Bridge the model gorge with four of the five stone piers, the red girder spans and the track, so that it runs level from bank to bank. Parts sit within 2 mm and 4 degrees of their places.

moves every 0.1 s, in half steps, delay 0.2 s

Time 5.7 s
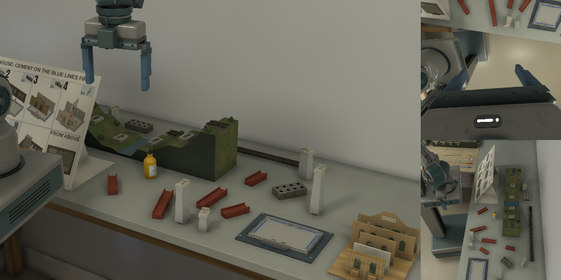C524 R459606560500600501596500472110e376530538

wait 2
R503498503499504498500
R509494505497510497500e500492520
R515490509495516494500e500488535
R521490512494522492500e501484546
R526490514493526490500e506482557
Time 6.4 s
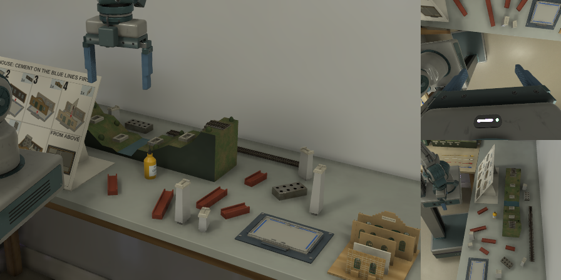C524 R461606561502600499594498467110e376530540

R533492516491532491500e515482566
R540500519491536491500e524484573
R546508523492538488500e533486577
R553518524492540488500e544490577
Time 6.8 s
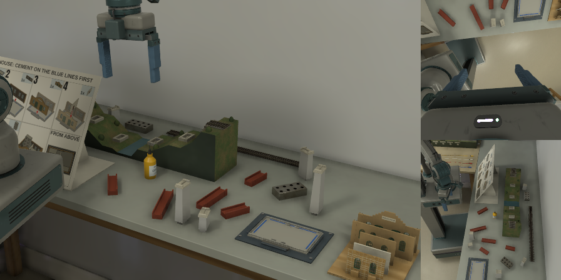C524 R467604564508599492584489447110e378526552

R556532523496544491500e558496575
R560546521499544492500
R563560518499544494500
R559572515503544497500e590514547
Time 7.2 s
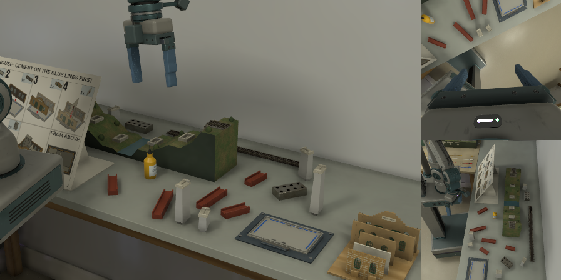C524 R479609570511598485562481424110e387524569

R556582512505546498500e592520528
R553592505510548498500e598526517
R548596504511544500500e595530505
R538592502511542500500e587532493
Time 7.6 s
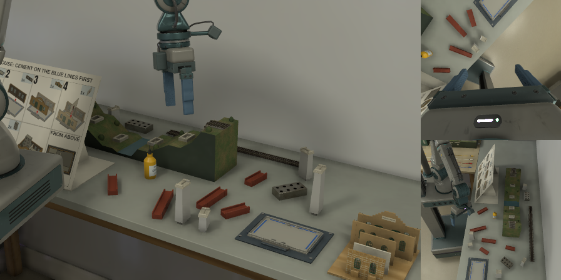C524 R491625573508598484533482407110e406527580

R530588499513540500500e577534485
R524582500513538500500e567532478
R521572502513534500500e557530476
R514558502512528501500e546526475
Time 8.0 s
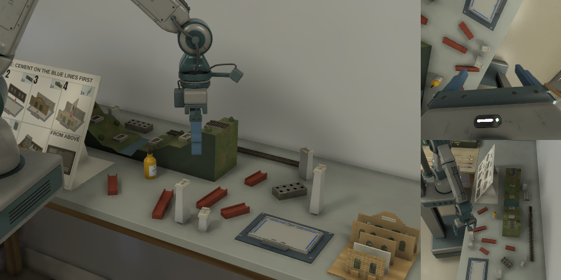C524 R500646573502600491502491400110e426534579

R509544500510522502500e534522478
R506532499507516501500e523516483
R504518500504508500500e513508490
Re505502496
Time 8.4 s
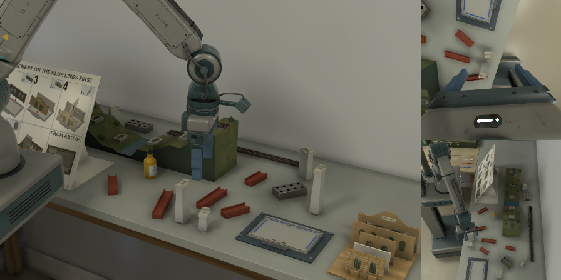C524 R503658574500600499482499402110e437540574

hold
hold
R500512500500500500495
R500528500500500500460
R502556499500502500461
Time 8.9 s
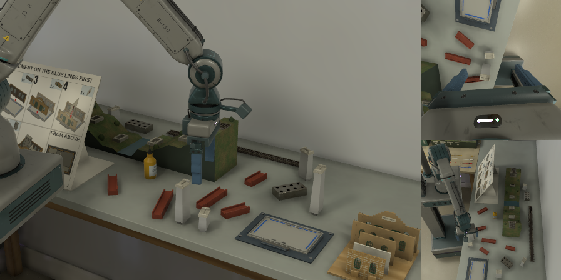C524 R503659574500600500480500402110e439541573

R502576499500502500483
R500574500
R498556501
R497532499
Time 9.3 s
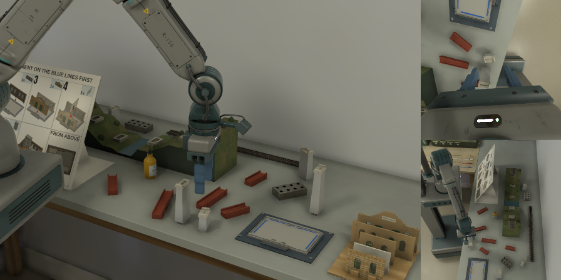C524 R504670574500600500479500402058e445547573

R500516500
R500506500
R500502500
hold
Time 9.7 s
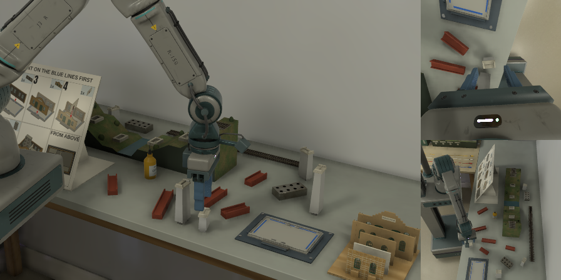C524 R504679574500600500479500402058e450551573

hold
hold
R502518504
R505534506497498499500
R505542506
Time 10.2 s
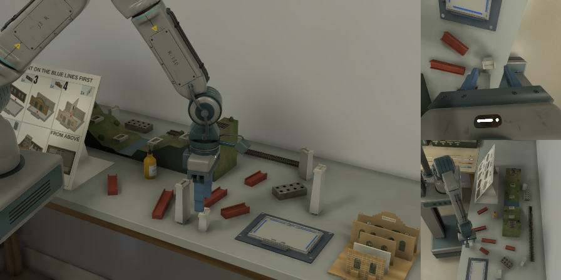C524 R504679574500600500479500402058e450551573

R502538505
R500524500
hold
hold
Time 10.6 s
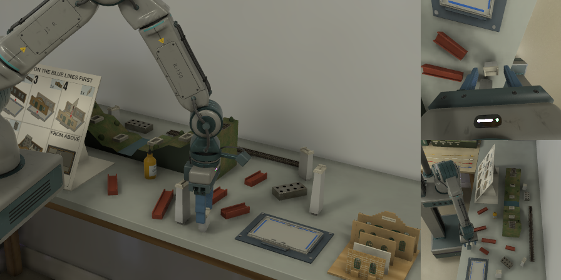C524 R504688575500600499479499402058e455556575

R500498500502500499470
hold
R500500500
hold
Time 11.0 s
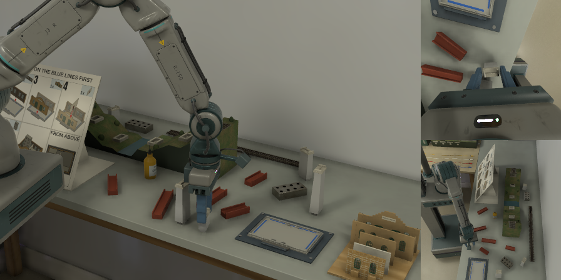C524 R504688575500600500479500402033e455557575

hold
R500500500500500500494
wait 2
R500482500
R500460500
R501426502500502500500
R499400507498504501500
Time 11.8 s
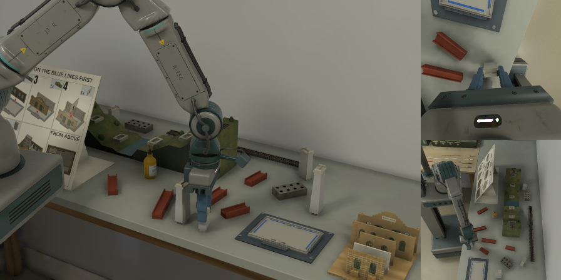C524 R505687575500600500479500402033e455556574

R496384524498506501500e434442510
R493386543501508502500
R491400568501510502500
R488418589500510500500
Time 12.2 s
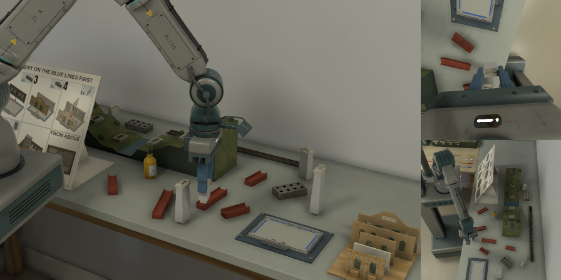C524 R504667577500600499477499403033e443545576

R485438608500510500500
R482456616500510500500
R482470620500510500500
R484474624500510500500
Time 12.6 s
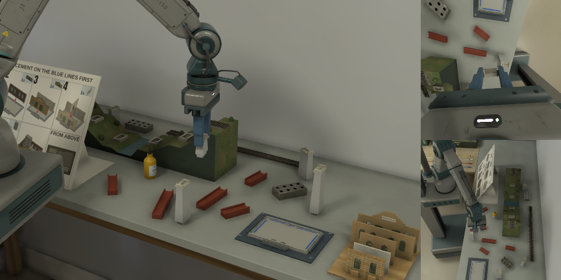C524 R501648596500600499470500405033e432537583

R482474625500510500500
R481476623500510500500
R481478623502510499500e499512542
R481486623503510501500
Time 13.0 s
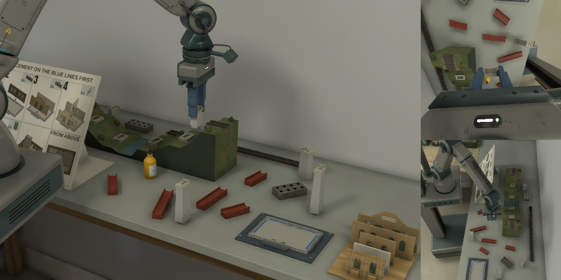C524 R497642622500600499462499407033e428537593

R482506620500508500500
R485534612500508500500
R487568587502506499500
R492592554502506499500
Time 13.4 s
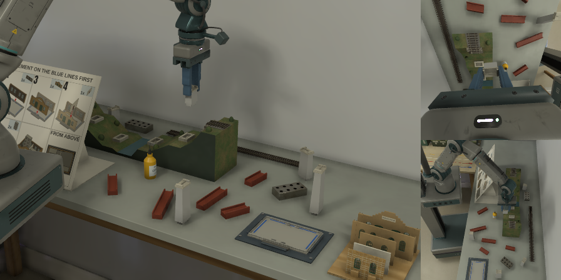C524 R492639649500600499456499410033e428541604

R496586526
R500566509
R500538500
R499518498
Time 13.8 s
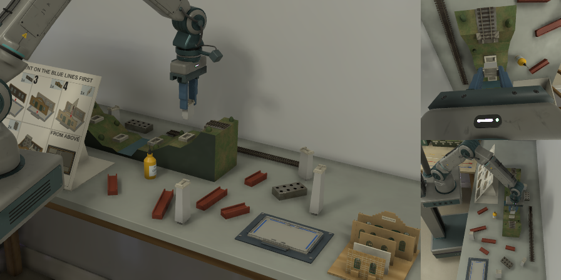C524 R490656663499600499452499412033e434550615

hold
R499502498
hold
hold
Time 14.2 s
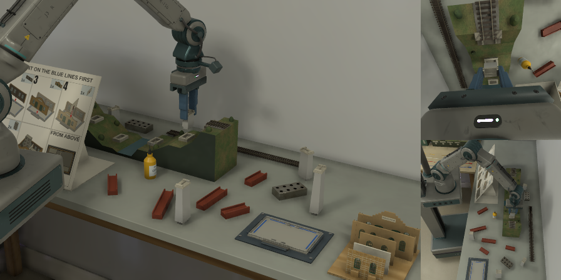C524 R490662663500600500452500412033e435552617

hold
R496510502
R492520501
R494526501
R498524501
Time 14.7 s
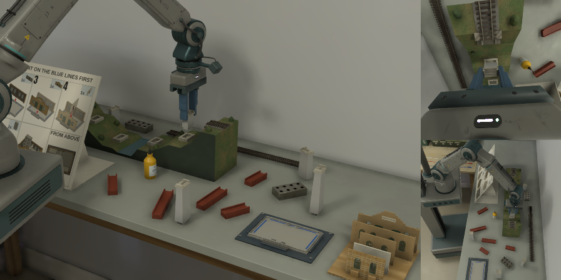C524 R489662663500600500452500412033e435553617

R500520500
R500514500
R500510500
R500510500
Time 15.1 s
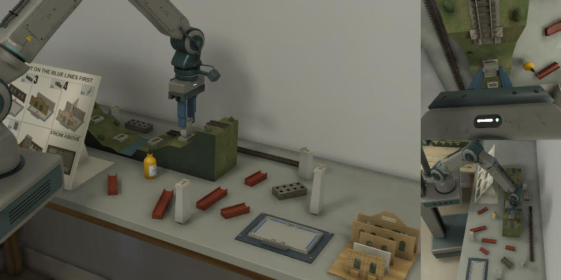C524 R489668663500600500452499412033e437555619

R500508500
hold
hold
R500504500
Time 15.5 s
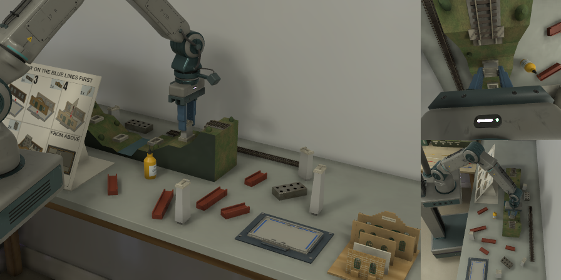C524 R489670663500600500452500412033e437556619

hold
hold
R500504500500500500517
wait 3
R500488500
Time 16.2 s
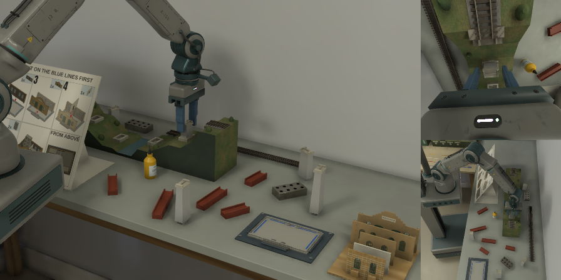C524 R489670663499600500452499412050e437556619

R500470500e494486487
R505440498499496498500e486474480
R515408495498488496500e477464473
R540398491497478493500e485470472
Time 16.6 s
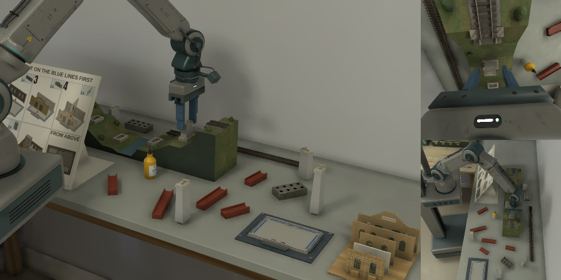C524 R489667663500600500452500412050e437555618

R572412480495468489500
R604442473494460487503
R621478467496454486500
R627504466497452484500
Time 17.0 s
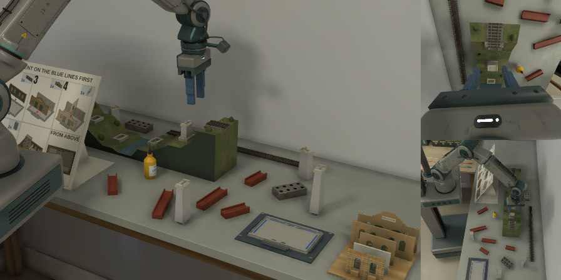C524 R497647661506600498466500406050e434549612

R630518467498450481500
R629522470501448482504
R629524470502448481500
R627528471505450482500
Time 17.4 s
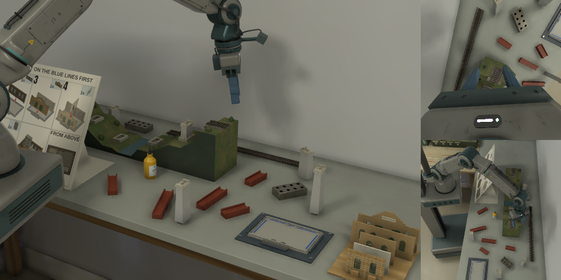C524 R525646654518598500502499400053e446557609

R625532472506454484500
R620544474507460486500
R608560477508466488500
R578570484505476491500
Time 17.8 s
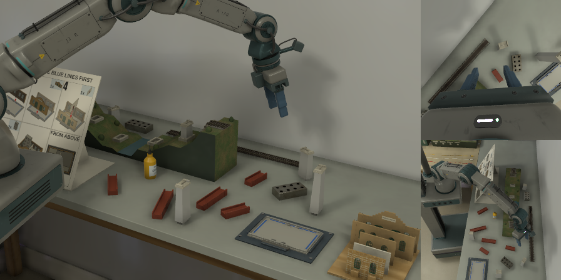C524 R553651648528595511538500408057e461573602

R541568493502488495500
R512550501
R501526502
R498510501502500499500
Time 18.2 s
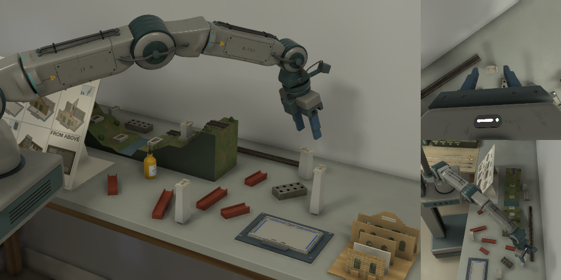C524 R570665644530593519555500416057e472596598

R500504500
hold
hold
hold
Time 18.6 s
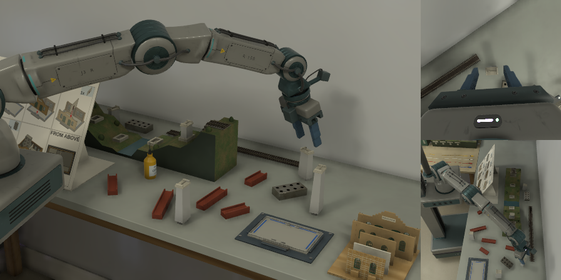C524 R570668644531593520555500417057e472597598

R498518501
R498536501499502498500
R498544501
R500538500
